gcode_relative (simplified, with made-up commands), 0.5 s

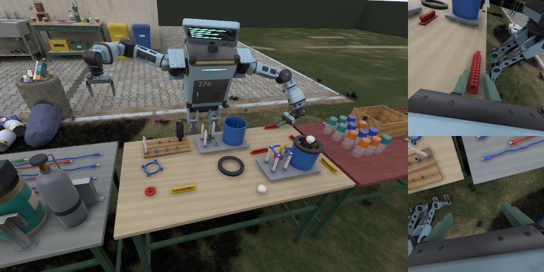R 223 -709 329, 0 0 -100, 0 -100 0, 110. L 304 510 30, 1 -89 -46, -100 -2 0, 32. Base. Camera 1400 -396 833, -77 22 -59, 24 97 4

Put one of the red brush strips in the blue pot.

T2 G91 G1 X0.3 Y0.0 Z-3.1 A0.3 B0.3 C0.0 S8.0
